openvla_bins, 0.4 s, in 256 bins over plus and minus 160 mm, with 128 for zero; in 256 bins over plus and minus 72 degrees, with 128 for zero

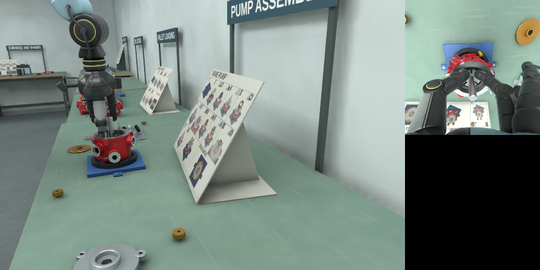R -290 -14 881, 1 93 36, -28 -35 90, 9, tips 0 -18 174, 30 110 168, 0 14 178, -30 111 168. Base. Camera 338, -2 -96 -28

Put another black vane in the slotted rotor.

127 108 123 128 128 128 21 128 128 128 128 128 128 128 128 128 128 128 128 128 128 128
